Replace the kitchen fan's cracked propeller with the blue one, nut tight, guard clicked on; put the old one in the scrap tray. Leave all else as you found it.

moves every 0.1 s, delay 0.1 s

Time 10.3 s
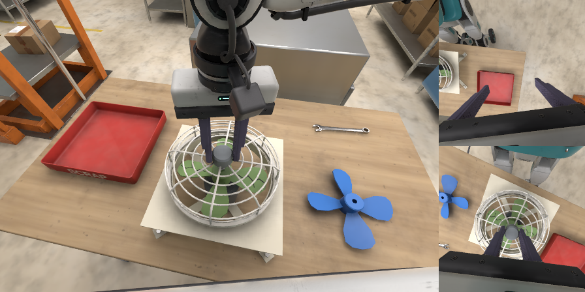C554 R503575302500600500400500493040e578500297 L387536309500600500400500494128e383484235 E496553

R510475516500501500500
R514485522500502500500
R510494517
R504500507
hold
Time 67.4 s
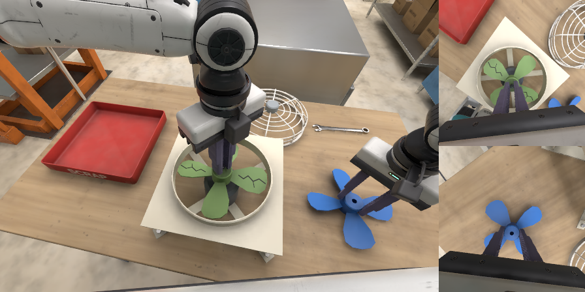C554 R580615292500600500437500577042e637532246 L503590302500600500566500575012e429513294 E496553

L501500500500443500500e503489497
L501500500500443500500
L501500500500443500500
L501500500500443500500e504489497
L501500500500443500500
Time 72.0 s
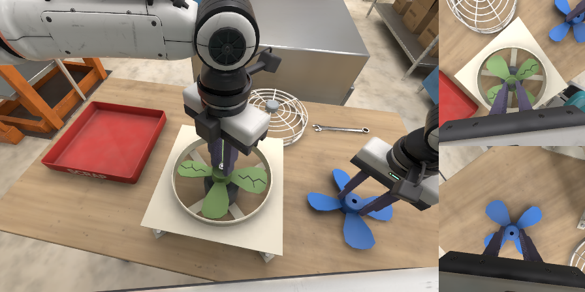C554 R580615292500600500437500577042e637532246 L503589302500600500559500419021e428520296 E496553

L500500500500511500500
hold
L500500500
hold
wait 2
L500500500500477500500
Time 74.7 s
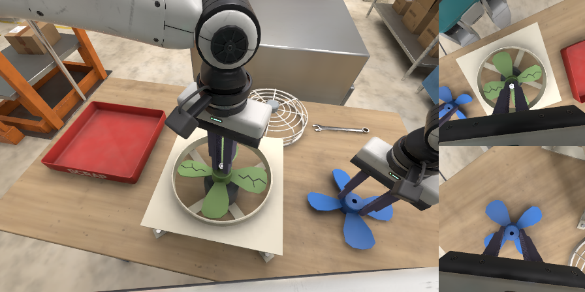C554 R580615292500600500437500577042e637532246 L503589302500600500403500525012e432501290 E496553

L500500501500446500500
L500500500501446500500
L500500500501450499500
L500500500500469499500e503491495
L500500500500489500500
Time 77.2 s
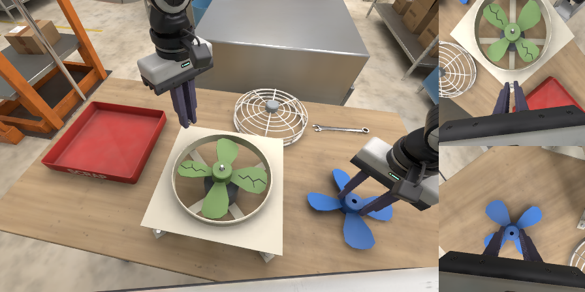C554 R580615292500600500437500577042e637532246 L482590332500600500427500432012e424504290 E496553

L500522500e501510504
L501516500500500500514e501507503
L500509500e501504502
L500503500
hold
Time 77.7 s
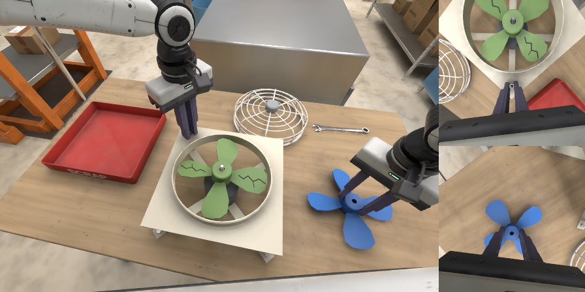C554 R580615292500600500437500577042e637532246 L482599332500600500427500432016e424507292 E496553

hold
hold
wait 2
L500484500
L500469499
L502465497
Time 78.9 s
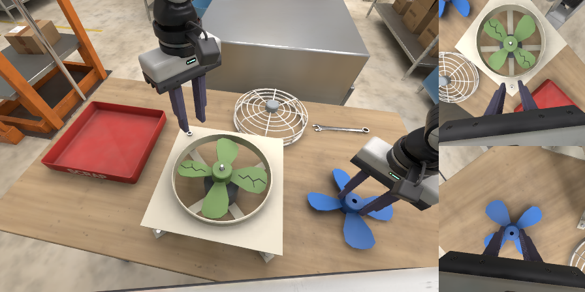C554 R580615292500600500437500577042e637532246 L489582323500600500423500436056e425497287 E496553

L523502466500506500500
L523502466499506500500
L521502470499506500500
L517502474500505499500e511494498
L513501480500503499500
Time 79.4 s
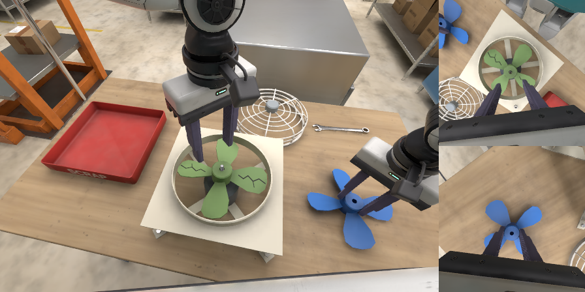C554 R580615292500600500437500577042e637532246 L500583306500600501416500445060e431493287 E496553

L509501486499502500500
L505500492
hold
L500500500
hold
L500502501
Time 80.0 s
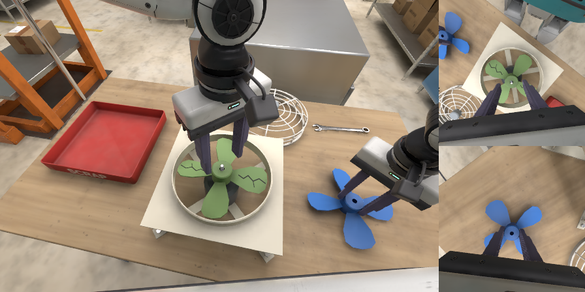C554 R580615292500600500437500577042e637532246 L503583302500600500415500447060e433493286 E496553

L500513500
L500524500500499500500
L500525500
L501518500501499499500
L500510499
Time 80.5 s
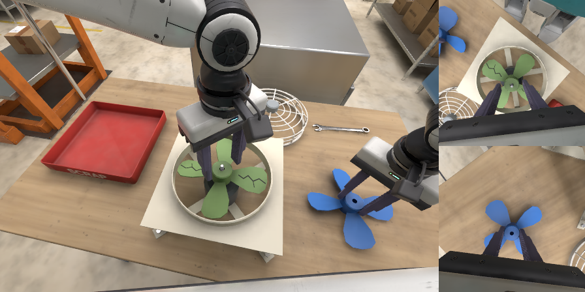C554 R580615292500600500437500577042e637532246 L503592302500600500416500446060e434497289 E496553

L500503499500500500500
hold
L500499501500500500463
hold
L500500500
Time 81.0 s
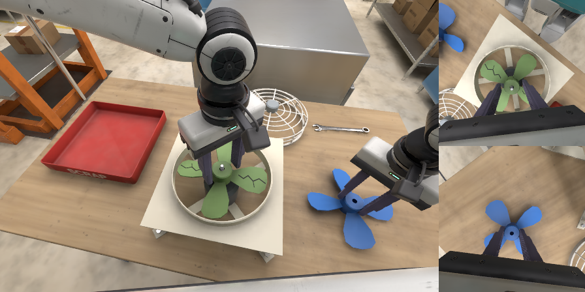C554 R580615292500600500437500577042e637532246 L503593302500600500416500446060e434497289 E496553

hold
hold
hold
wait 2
L500490500
R500496500 L500479500e498489494
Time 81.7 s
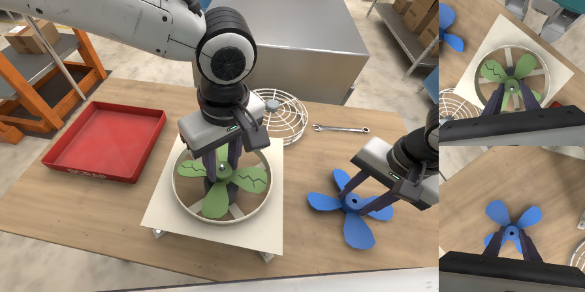C554 R580615292500600500437500577042e637532246 L503593302500600500416500446042e434497289 E496553

R500481500 L500470500e497485492
R499464500 L499467500e496486492
R495450501 L498469501e494489492
R489446501500500500500e497486509 L495474503e493491493
R479451502 L488480506
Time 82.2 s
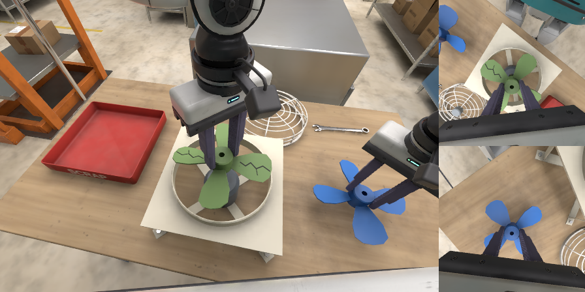C554 R579598292500600500437500578042e637528246 L502577302500600500416500446042e431490284 E496553

R471459504 L480487510
R465468504 L475494512
R462474505 L472498515
R460482505e477473535 L465500518
R457489505e472474535 L457500522
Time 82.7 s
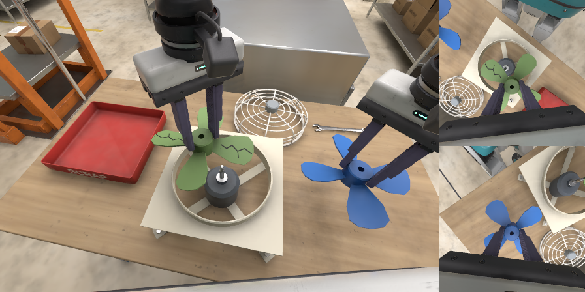C554 R561579294501600500437500578042e627514265 L490572309501600500416501446042e418491282 E496553

R452495506e467477537 L451500525
R448498506e461480539 L447500527
R445500507e454483539 L445501528
R442501507e450485536 L445502528
R443500507e449488530 L446506528
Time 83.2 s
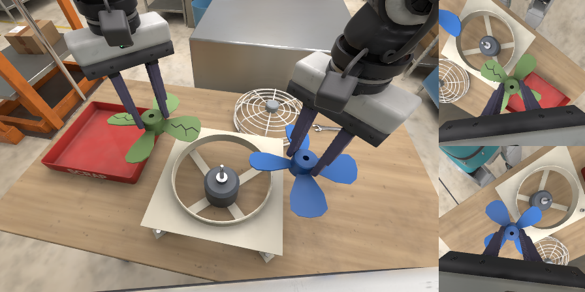C554 R534577298501600500437501578042e604503286 L461573323501600500416501446042e401498277 E496553

R448500507e452492524 L447511527
R455500506e459495517 L450517527
R462500505e465497512 L452521525
R471500504e473499509 L458522522
R478501503e480500506 L465521518
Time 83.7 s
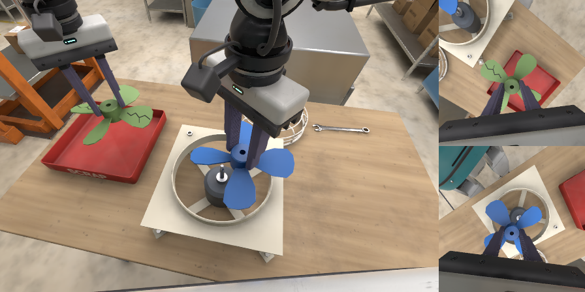C554 R508577301501600500437501578042e581500296 L434581337501600499416500446042e393506275 E496553

R486506502 L473518514
R492509501 L480514511
R497506501 L486511508
L490512505
L494515503
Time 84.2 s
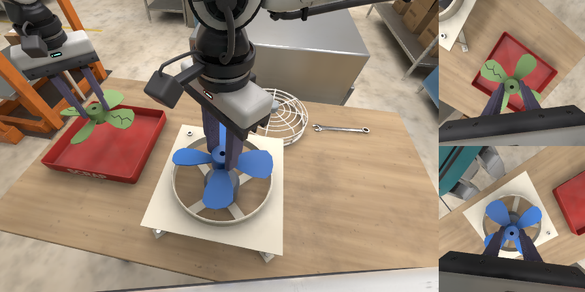C554 R503579302500600500437500578042e577501297 L421590344501600500416500446042e391512276 E496553

R500500500 L497517502e501504503
L499516501
L501514500
L501509499
hold
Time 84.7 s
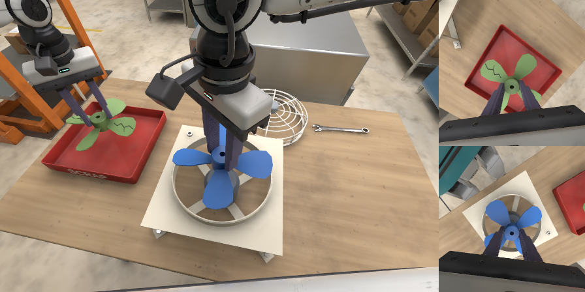C554 R503580302500600500437500578042e577501298 L420599344500600500416500446042e391515277 E496553

hold
hold
R500501500
R500502500
R500503500
R500505500
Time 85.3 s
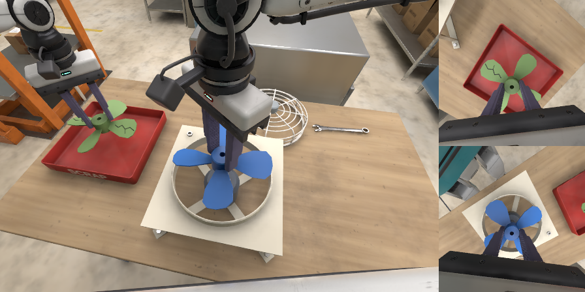C554 R503580302500600500437500578042e577502298 L420599344500600500416500446042e391515277 E496553

R500506500
R500505500
R500505500
R500505500
R500505500
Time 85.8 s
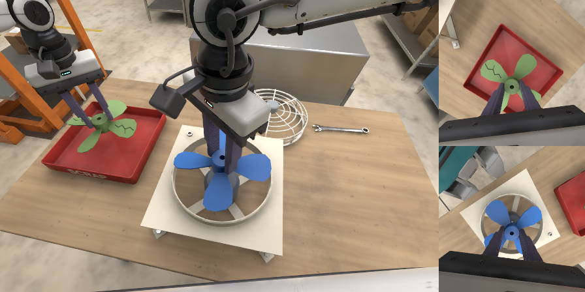C554 R503584302500600500437500578042e577503298 L420599344500600500416500446042e391515277 E496553

R500505499
R500506499
R500506500
R500505500
R500505500
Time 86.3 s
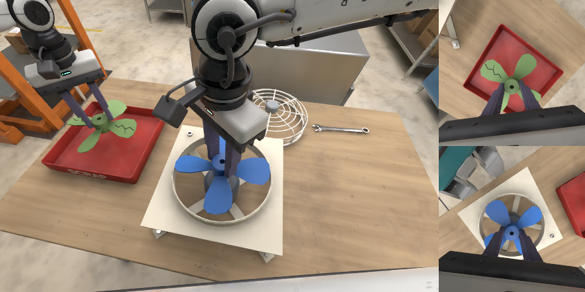C554 R503587302500600500437500578042e576505299 L420599344500600500416500446042e391515277 E496553

R500505500
R500505500
R500505500
R500506500
R500506500
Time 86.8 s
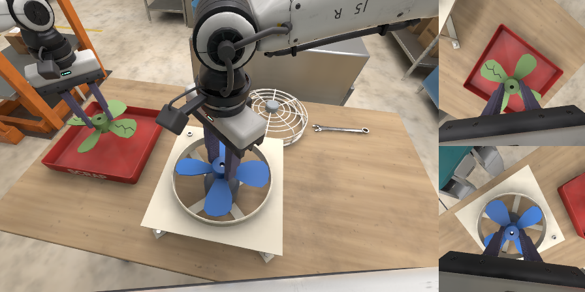C554 R503590302500600500437500578042e576506300 L420599344500600500416500446042e391515277 E496553

R500505500
R500505500
R500505500
R500505500
R500504500
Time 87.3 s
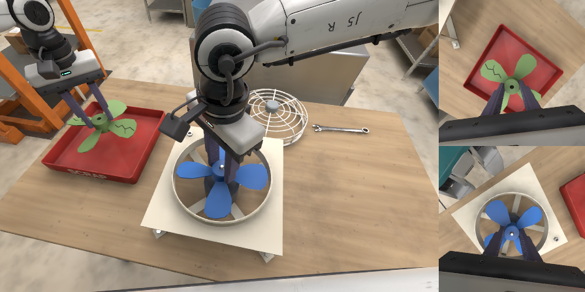C554 R503593302500600500437500578042e576508300 L420599344500600500416500446042e391515277 E496553

R500503500
R500502500
R500502500
R500503500
R500500500
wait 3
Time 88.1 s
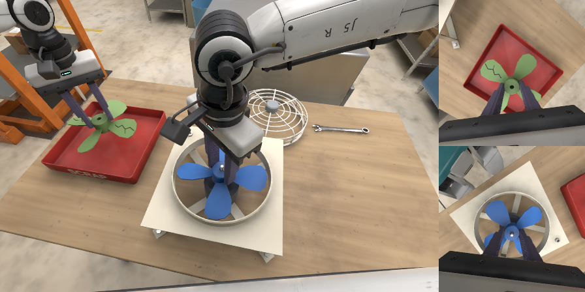C554 R503594302500600500437500578042e575508301 L420599344500600500416500446042e391515277 E496553

hold
hold
R500500500500500500518
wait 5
R500498500 L500502500
R500487500 L500513500
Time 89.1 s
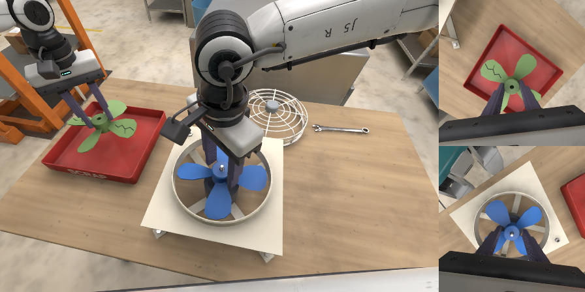C554 R503594302500600500437500578060e575508300 L420599344500600500416500446042e391515277 E496553

R501475501500501500475 L500525500
R506473504 L500527500
R512477506500502500500 L500524500
R518486509500504500500 L500518500
R523493513500506500500 L500513500
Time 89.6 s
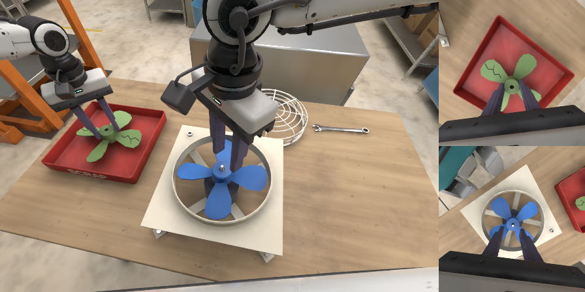C554 R508582304500600500440500580035e582504297 L420612344500600500416500446042e391521279 E496553

R529498516499507500500 L500507500
R534500519499508500500 L500502500
R542501523500510500500e532504487
R548500527500511499500e536503483
R552500529500512499500e534506482
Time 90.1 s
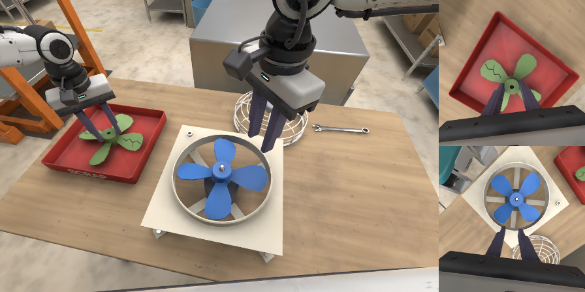C554 R528581316499600499454500589035e599506291 L420614344500600500416500446042e391522279 E496553

R553501530501513499500 L500500500500500500518
R553503530501513499500
R553505529500512500500
R553509529500512500500
R552512529500512499500e514508490
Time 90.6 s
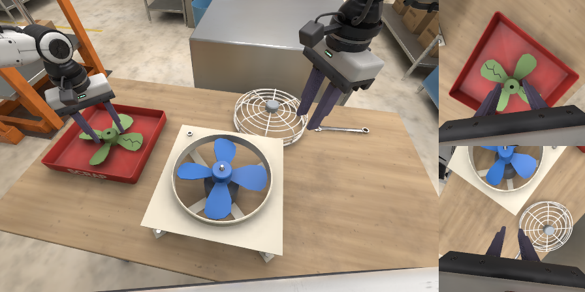C554 R557584332499600499477500597035e614512282 L420614344500600500416500446060e391522279 E496553

R551515529500512499500
R550517529501512499500
R549519528501512499500
R546519526501511499500
R540516522501509499500
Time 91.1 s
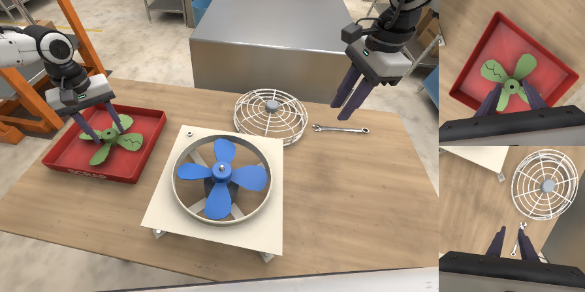C554 R585593347499600499499501600035e618519280 L420614344500600500416500446060e391522279 E496553

R532513519501507499500
R523510515501506500500
R517508511500504500500
R513509508500503499500
R509512506501503499500
